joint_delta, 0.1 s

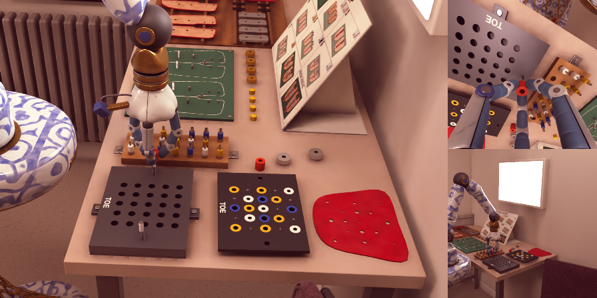R joints 4 14 0 129 0 38 -90, 398 -24 73, 0 0 -100, 8 100 0, 14, tips 0 -15 146, 13 7 146, -14 7 146. Torso joints 531. Base. Camera 513 -882 702, 1 81 -58, 100 1 4

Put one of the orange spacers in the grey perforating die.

R500507500502500491500486t500508496i489493494m510495495 B500500500
